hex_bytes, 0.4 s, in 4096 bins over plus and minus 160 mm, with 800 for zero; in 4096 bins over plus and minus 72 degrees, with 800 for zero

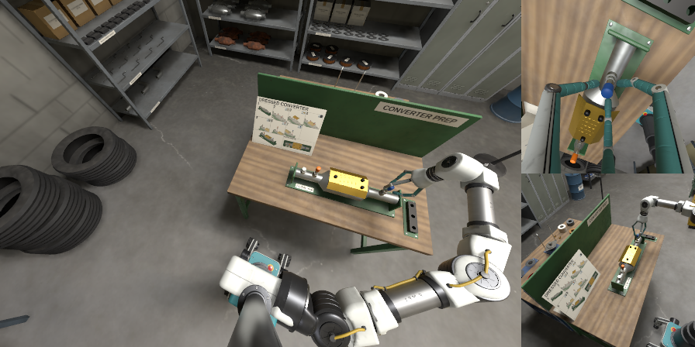R 647 812 334, -11 98 14, -43 8 -90, 39, tips 0 -26 199, 22 13 199, -22 13 199. Base. Camera 991, -1 89 46, 100 1 0

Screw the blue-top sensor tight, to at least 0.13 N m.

8057F97E77BB88F7FFC6C800800800800800800800800800800800800
